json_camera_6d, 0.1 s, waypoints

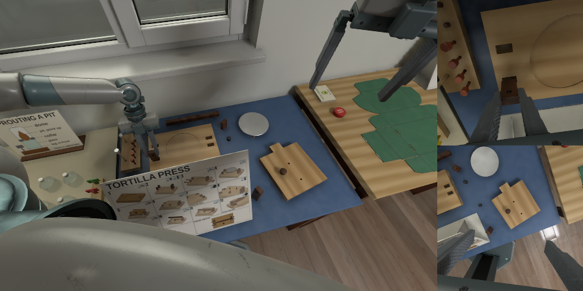R 272 -121 391, 0 54 84, 96 23 -15, 128. L -268 29 753, 7 77 63, 97 -20 13, 29. Base. Head 16 57. Camera 740, 0 -54 -84
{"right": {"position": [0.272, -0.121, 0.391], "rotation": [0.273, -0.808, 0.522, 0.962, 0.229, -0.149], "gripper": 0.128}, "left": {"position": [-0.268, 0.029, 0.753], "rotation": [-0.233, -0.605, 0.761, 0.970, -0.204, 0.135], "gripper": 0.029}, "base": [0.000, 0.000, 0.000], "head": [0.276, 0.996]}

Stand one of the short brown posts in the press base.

{"right": {"position": [0.272, -0.121, 0.391], "rotation": [0.274, -0.808, 0.521, 0.962, 0.230, -0.149], "gripper": 0.128}, "left": {"position": [-0.267, 0.030, 0.756], "rotation": [-0.224, -0.608, 0.762, 0.971, -0.202, 0.124], "gripper": 0.000}, "base": [0.000, 0.000, -0.001], "head": [0.274, 0.996]}
